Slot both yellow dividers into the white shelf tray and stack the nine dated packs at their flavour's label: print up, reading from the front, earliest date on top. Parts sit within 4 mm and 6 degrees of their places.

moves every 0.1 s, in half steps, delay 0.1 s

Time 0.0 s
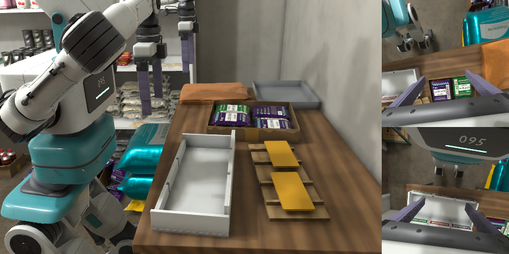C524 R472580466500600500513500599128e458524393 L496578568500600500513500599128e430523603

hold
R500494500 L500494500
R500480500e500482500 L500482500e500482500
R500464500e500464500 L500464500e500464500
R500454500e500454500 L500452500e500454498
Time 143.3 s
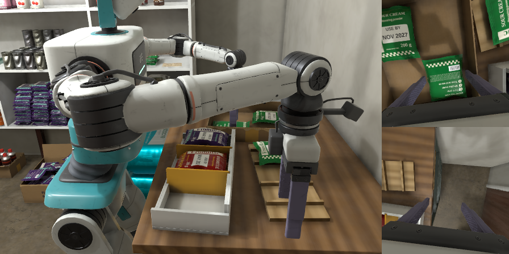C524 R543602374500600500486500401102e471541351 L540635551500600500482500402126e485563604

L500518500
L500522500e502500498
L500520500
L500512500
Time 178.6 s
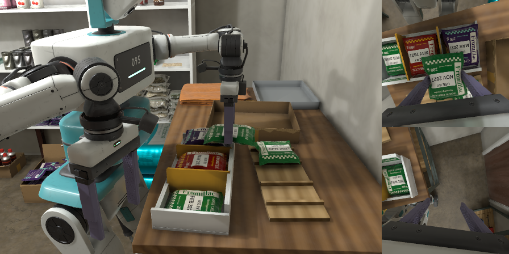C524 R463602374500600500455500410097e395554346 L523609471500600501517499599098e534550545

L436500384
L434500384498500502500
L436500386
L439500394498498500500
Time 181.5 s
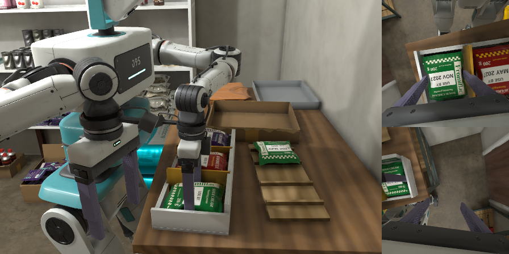C524 R463602374500600500455500410097e396554346 L498629427500600500516500599113e525558497

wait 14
L500492500
L500484500500500500494
L500480500
L500480500
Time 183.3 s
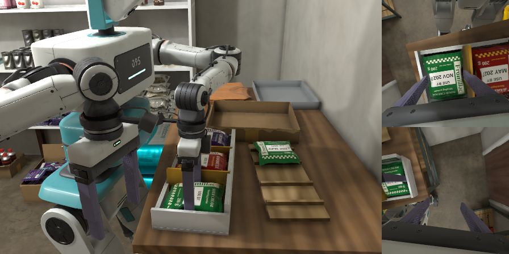C524 R463602374500600500455500410097e396554346 L498627427500600500516500599113e525557497

L500474500
L500470500
L500480500
hold
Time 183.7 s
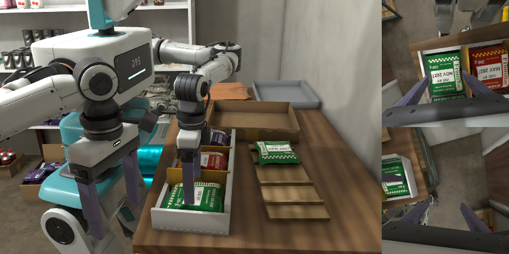C524 R463602374500600500455500410097e396554346 L498621427500600500516500599107e526554497

hold
L500500500
hold
L500494500
L500484500
L500476500
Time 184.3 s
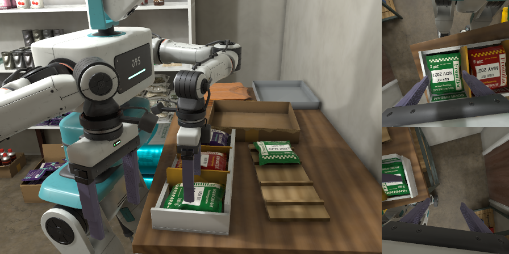C524 R463602374500600500455500410097e396554346 L498620427500600500516500599107e526554497

L500474500
L502468500500500500494
L502458502e500470502
L517450517500510500497
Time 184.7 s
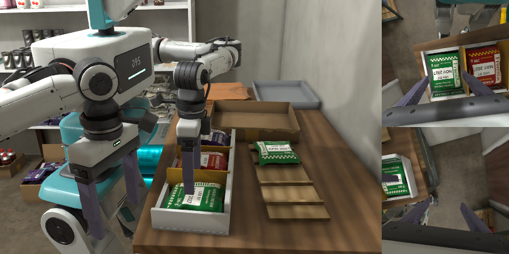C524 R463602374500600500455500410097e395554346 L498614427500600500516500599107e526549497

L543452541500526500500
L568464564500540500500
L586482579500550500506
L591496587500556500507
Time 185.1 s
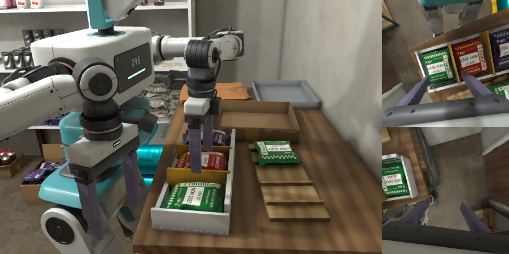C524 R463602374500600500455500410097e395554346 L509605437500600500537500593107e532547512

L595506589500556500500
L595508589500556500504e515508601
L595508589502558498500
L593508589502558498503
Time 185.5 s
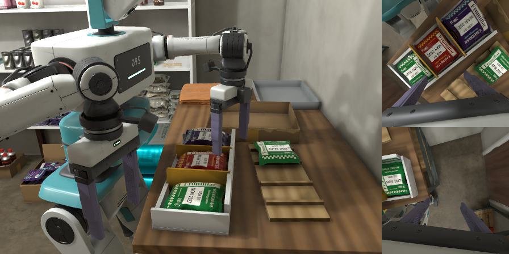C524 R463602374500600500455500410097e395554346 L530605457499600499572501569115e535549534

L593508589502558500500
L595510589500558498504
L595514589500556498500
L589524585502554498503e488508554
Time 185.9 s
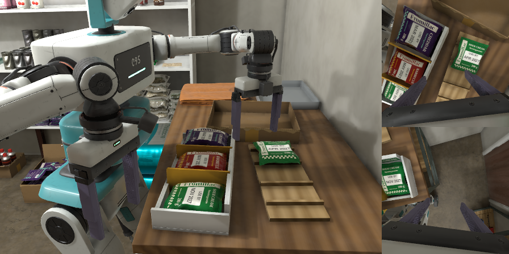C524 R463602374500600500455500410097e395554346 L550608477500600499595501532122e533552551

L584536577502552498500e489508546
L564544558500540498500
L537548535500522498500
L516536515500510498500
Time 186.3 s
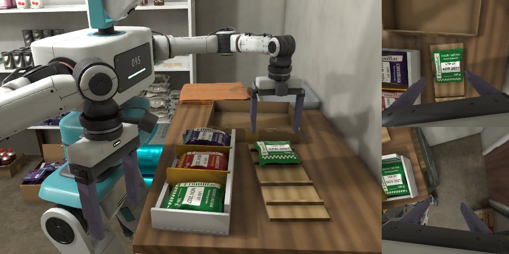C524 R463602374500600500455500410097e395554346 L566616492499600499600501500125e531555559

L504516504
hold
hold
hold
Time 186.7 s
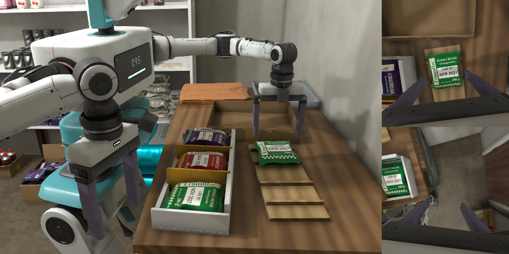C524 R463602374500600500455500410097e395554346 L567619493500600499600500497125e531556559

L500518500
L500538500
L500552500
L500554500500498500500
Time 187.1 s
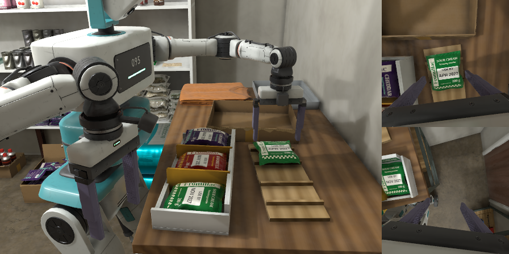C524 R463602374500600500455500410097e395554346 L567624493500600499600500497125e531559559

L500548500
L500538500
L500520500
hold
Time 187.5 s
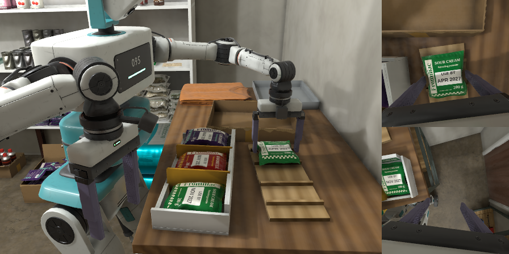C524 R463602374500600500455500410097e395554346 L567634493500600500600500498125e530563559

hold
L500500500500500500470
hold
hold
hold
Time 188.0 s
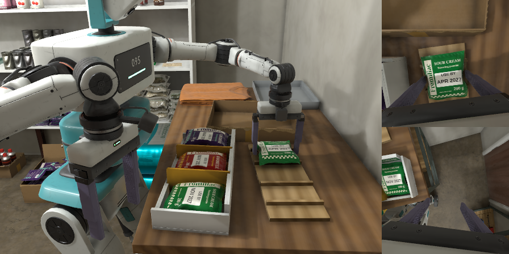C524 R463602374500600500455500410097e395554346 L567634493500600500600500498106e530563559

hold
hold
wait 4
L500478500
L500452500
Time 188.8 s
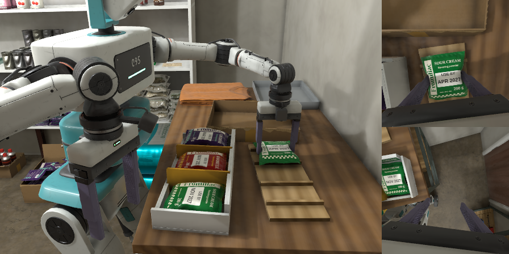C524 R463602374500600500455500410097e395554346 L567633493500600500600500498098e531562559

L500422498e504458500
L496404496500504500500e504454498
L477410477500518500500e506462486
L453432454502534500500e509474474
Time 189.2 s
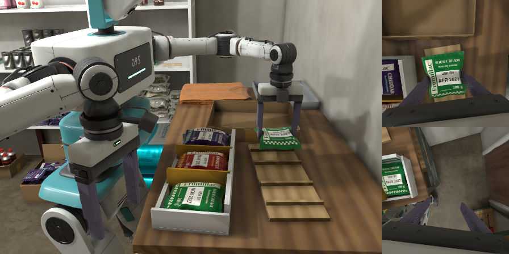C524 R463602374500600500455500410097e395554346 L565615491500600499600500493098e531554558

L430458434502548500500e511484458
L416478421500558500500e512488452
L409490413500564500500
L409498413500566502500
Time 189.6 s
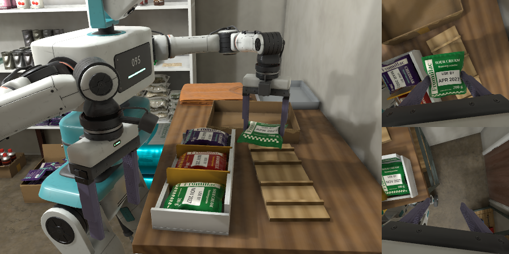C524 R463602374500600500455500410097e395554346 L548609474501600500588499453098e534551548

L409502413500566502500
L409502413498566502500
L409502413498564500500
L409502413500564500500e493496410
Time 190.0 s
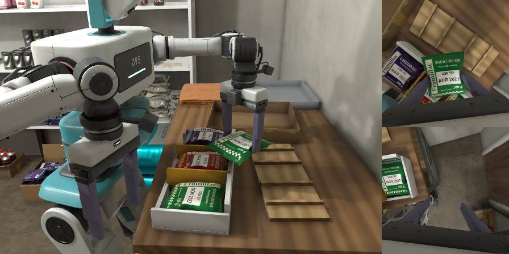C524 R463602374500600500455500410097e395554346 L528609455500600500554500416098e535552529

L409500413500564500500e485492403
L411500413498564502500e477492401
L413502419498562502500
L420500425498556500500
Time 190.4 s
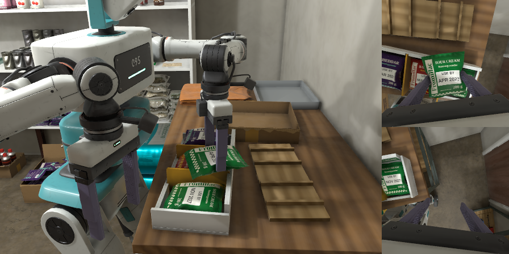C524 R463602374500600500455500410097e395554346 L508610437500600501509501400097e530551508

L438498442498544500500
L459500461498530500500
L481500479498514500500
hold
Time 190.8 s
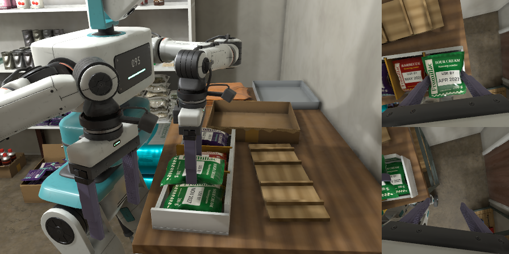C524 R463602374500600500455500410097e396554346 L498610427500600500484500401097e525551497

hold
hold
hold
hold
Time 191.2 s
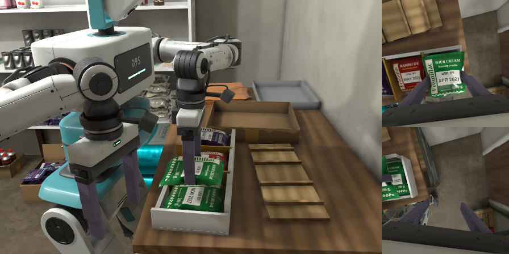C524 R463602374500600500455500410097e395554346 L498610427500600500484500401097e526551497

L502514500500500500490
L504530500
L502546500
L502552500
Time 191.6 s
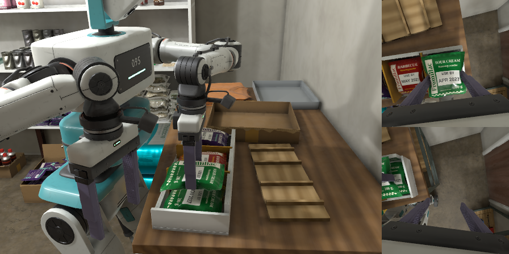C524 R463602374500600500455500410097e395554346 L499616427500600500484500401091e526554497

L502544500
L500532500500500500522
L500516500
hold
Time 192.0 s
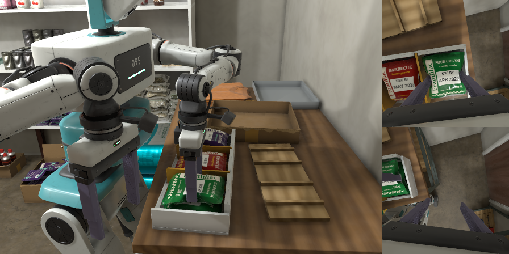C524 R463602374500600500455500410097e395554346 L499624427500600500484500401090e526558497

L500500500
hold
hold
hold
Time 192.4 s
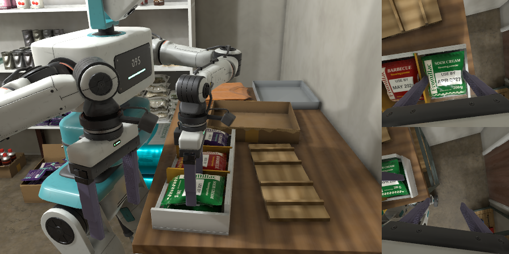C524 R463602374500600500455500410097e395554346 L499624427500600500484500401113e526558497

hold
hold
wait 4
L500490500
L500478500
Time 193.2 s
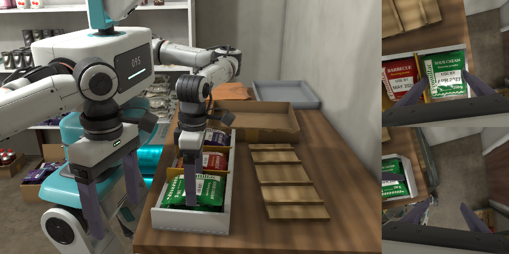C524 R463602374500600500455500410097e395554346 L499623427500600500484500401113e526558497

L500472500
L500470500500500500494
L500458500
L500446506e502466504
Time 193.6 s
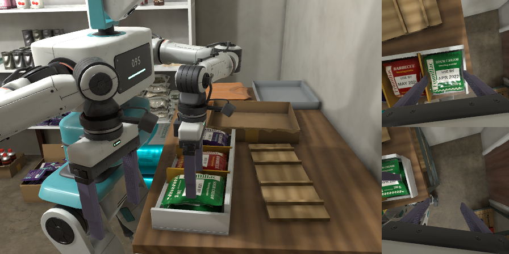C524 R463602374500600500455500410097e395554346 L499616427500600500484500401113e526554497

L505446534
L512454566
L517474599
L518496621
